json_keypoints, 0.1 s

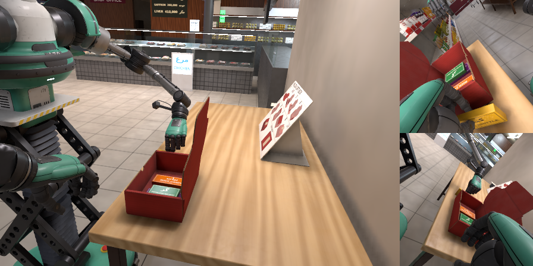R 345 -305 167, 3 21 -98, 18 96 21, 31, tips 15 24 124, 21 70 126, 4 70 125, -13 71 122, -27 72 109. L 417 140 50, 1 -14 -99, -7 99 -14, 0, tips 13 -36 123, 19 -57 124, 7 -45 62, -10 -43 56, -22 -42 51. Base. Camera 663 -644 487, -16 91 -39, 98 19 4
{"right": {"points": [341.6, -329.9, 284.4, 341.0, -329.2, 161.8, 350.0, -280.4, 172.5], "thumb": [15.2, 24.0, 124.2], "index": [20.7, 69.7, 125.6], "middle": [4.1, 69.8, 124.9], "ring": [-12.6, 70.5, 122.0], "little": [-27.4, 72.1, 109.0]}, "left": {"points": [415.1, 156.2, 169.2, 416.0, 149.8, 49.0, 417.4, 130.0, 51.7], "thumb": [13.4, -36.3, 123.2], "index": [19.2, -57.2, 124.5], "middle": [6.7, -45.0, 62.2], "ring": [-10.1, -42.7, 55.5], "little": [-22.0, -42.1, 50.5]}, "base": [0.0, 0.0, 0.000]}

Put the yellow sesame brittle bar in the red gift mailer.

{"right": {"points": [341.5, -329.9, 284.6, 340.9, -329.0, 161.9, 349.9, -280.4, 172.7], "thumb": [15.3, 23.8, 124.0], "index": [20.7, 70.0, 124.8], "little": [-27.8, 71.9, 109.0]}, "left": {"points": [417.8, 153.0, 192.3, 417.9, 150.7, 72.0, 419.4, 130.8, 74.0], "thumb": [24.3, -60.0, 113.7], "index": [20.1, -36.3, 114.2], "ring": [-10.2, -43.4, 55.6], "little": [-21.6, -42.1, 50.4]}, "base": [-0.1, 0.2, 0.000]}
